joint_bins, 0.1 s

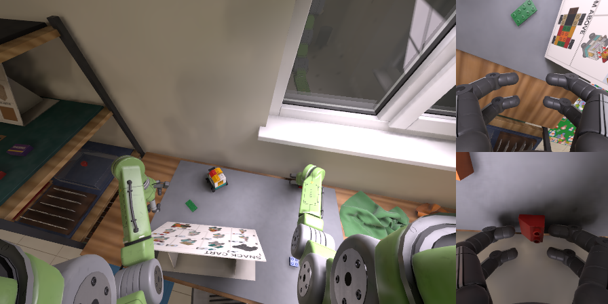R joints 26 3 24 56 158 68 63, 544 -439 23, 36 -23 -90, 31 94 -12, 42, tips 18 -29 131, 18 29 130, -18 29 131, -18 -29 131. L joints 15 -31 65 76 55 -142 45, 407 286 180, 0 0 -100, -100 -9 0, 34, tips 19 25 130, 18 -25 131, -18 -25 130, -18 24 130. Torso joints 820. Base. Camera 108 -5 879, 61 -3 -79, -5 -100 0

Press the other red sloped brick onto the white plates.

128 128 128 128 128 128 128 85 128 128 128 128 128 128 128 128 128 128 128 128 128 128 128 128 128 128 128 69 128 128 128 128 128 128 128 128 128 128 128 128 128 128 128 128
